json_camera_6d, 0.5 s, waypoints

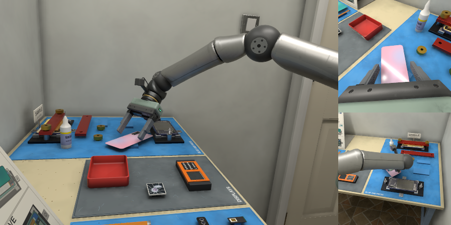R -125 65 812, -45 80 -40, -82 -20 53, 81. Base. Camera 299, 6 -97 -24
{"arm": {"position": [-0.125, 0.065, 0.812], "rotation": [-0.345, -0.572, -0.744, -0.824, -0.196, 0.532], "gripper": 0.081}, "base": [0.000, 0.000, 0.000]}

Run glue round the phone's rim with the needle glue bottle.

{"arm": {"position": [-0.236, 0.038, 0.759], "rotation": [-0.331, -0.836, -0.438, -0.451, -0.267, 0.851], "gripper": 0.056}, "base": [0.000, 0.000, 0.000]}
